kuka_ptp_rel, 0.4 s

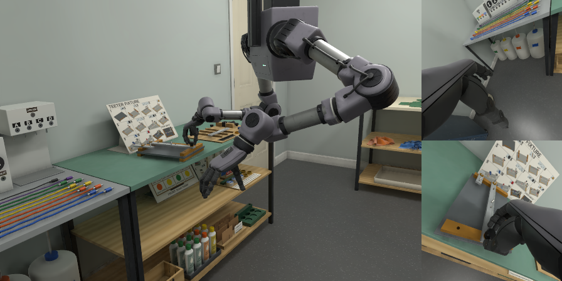R joints -21 11 118 -20 -75 57, 335 -391 75, 0 0 -100, 64 -76 0, 30, tips 15 25 124, 23 70 125, 5 70 125, -12 42 61, -27 39 55. L joints -47 62 130 7 -43 56, 320 390 133, 0 0 -100, -100 0 0, 96, tips 15 12 123, 26 -105 124, 5 -106 125, -16 -106 122, -40 -102 103. Torso joints 638. Base. Camera 496 1330 541, -15 -96 -26, -99 16 -4

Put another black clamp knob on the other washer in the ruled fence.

R: PTP_REL {A1 0.29, A2 -0.06, A3 0.22, A4 0.20, A5 -0.19, A6 -0.69}
R: GRIP(28.9)
R: SET_thumb({thumb_x -0.2, thumb_y 0.2, thumb_z 1.0})
R: SET_index({index_x 0.4, index_y -1.0, index_z 0.0})
R: SET_ring({ring_x 0.1, ring_y -0.5, ring_z 1.5})
R: SET_little({little_x 0.2, little_y -0.5, little_z 1.3})
L: PTP_REL {A1 0.06, A2 -0.05, A3 0.00, A4 0.06, A5 -0.03, A6 -0.09}
